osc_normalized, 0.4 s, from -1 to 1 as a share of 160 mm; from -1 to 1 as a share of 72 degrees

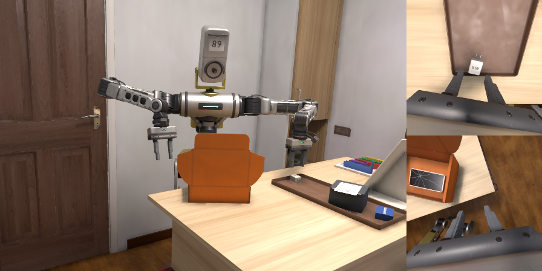R 408 -212 137, 29 12 -95, 38 -92 0, 45. L 307 386 82, 0 0 -100, 29 -96 0, 47. Base. Camera 1751 -172 507, -98 8 -20, 8 100 4

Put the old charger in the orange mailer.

[0.000, 0.000, 0.000, 0.000, 0.000, 0.000, 0.18, 0.023, -0.002, -0.287, 0.000, -0.001, -0.012, 0.14, 0.000, 0.000, 0.000]
